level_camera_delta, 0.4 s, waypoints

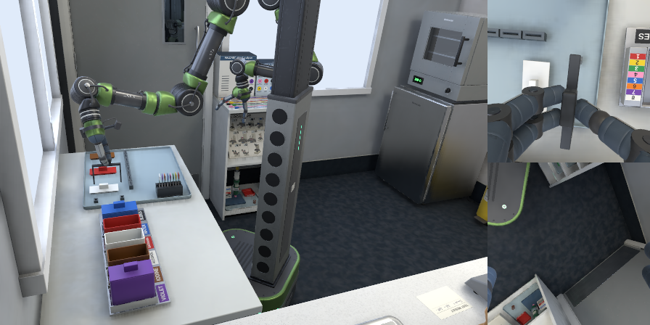R -21 617 1869, -39 92 -2, -92 -39 7, 126, tips 0 -75 146, 12 74 147, -12 74 147. L -423 586 1195, 16 97 16, 32 10 -94, 5, tips 0 11 143, 12 -11 146, -12 -11 146. Base. Camera 746, 3 43 90, 100 -7 0

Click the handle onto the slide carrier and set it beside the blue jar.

R500500500i500500500m500500500 L569434534484504500495t500466476i500532482m500530482 B500500500
